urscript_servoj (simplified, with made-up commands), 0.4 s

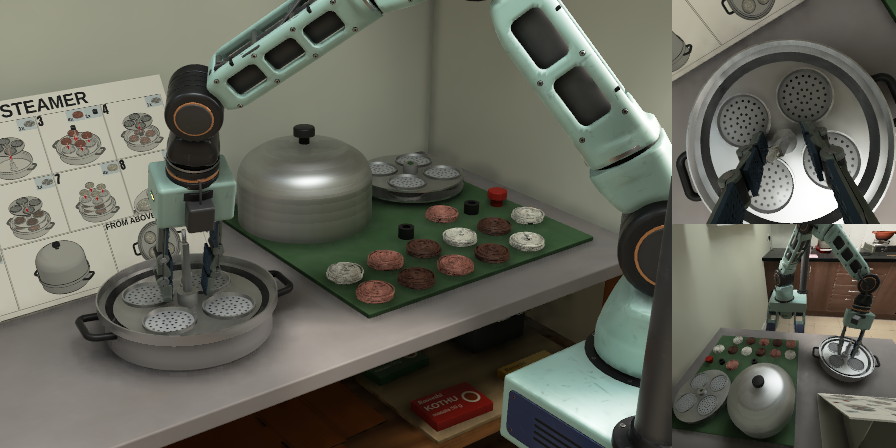R joints -36 33 7 93 -26 47 72, 513 332 74, 31 -6 -95, -23 -97 -1, 42. Torso joints 212. Base. Camera -507 824 636, 75 -54 -40, -58 -81 0
servoj([-0.6314, 0.5680, 0.1270, 1.6166, -0.4566, 0.8134, 1.2617])
rq_move(177)
set_torso([0.212])
set_base([0.000, 0.000, 0.0000])

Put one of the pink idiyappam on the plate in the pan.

servoj([-0.6032, 0.4653, 0.1550, 1.5292, -0.3912, 0.9928, 1.1704])
rq_move(121)
set_base([0.000, 0.000, -0.0003])
